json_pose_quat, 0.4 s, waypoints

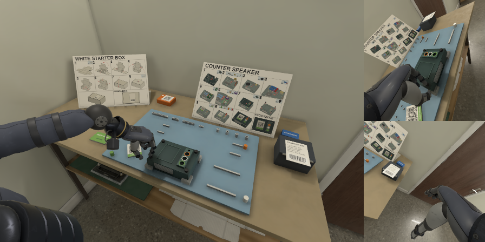R 499 -306 312, 0 0 -100, 100 0 0, 96, tips 15 -12 123, 21 106 124, 4 106 125, -13 107 122, -28 104 102. L 406 387 85, 1 -1 -100, -85 52 -2, 10, tips 15 -29 124, 16 -63 125, 7 -44 74, -10 -40 66, -22 -39 60. Base. Head 33 37. Camera 122 46 558, 67 44 -60, 54 -84 0
{"right": {"position": [0.499, -0.306, 0.312], "rotation": [0.000, 0.707, 0.707, 0.001], "gripper": 0.096, "thumb": [0.015, -0.012, 0.123], "index": [0.021, 0.106, 0.124], "middle": [0.004, 0.106, 0.125], "ring": [-0.013, 0.107, 0.122], "little": [-0.028, 0.104, 0.102]}, "left": {"position": [0.406, 0.387, 0.085], "rotation": [0.005, -0.491, 0.871, -0.006], "gripper": 0.010, "thumb": [0.015, -0.029, 0.124], "index": [0.016, -0.063, 0.125], "middle": [0.007, -0.044, 0.074], "ring": [-0.010, -0.040, 0.066], "little": [-0.022, -0.039, 0.060]}, "base": [0.000, 0.000, 0.000], "head": [0.575, 0.645]}

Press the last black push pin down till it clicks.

{"right": {"position": [0.500, -0.305, 0.312], "rotation": [0.000, 0.707, 0.707, 0.000]}, "left": {"position": [0.406, 0.391, 0.069], "rotation": [0.001, -0.492, 0.871, -0.002], "gripper": 0.012, "thumb": [0.015, -0.028, 0.124], "index": [0.014, -0.066, 0.126], "middle": [0.006, -0.044, 0.073], "little": [-0.021, -0.039, 0.060]}, "head": [0.573, 0.645]}
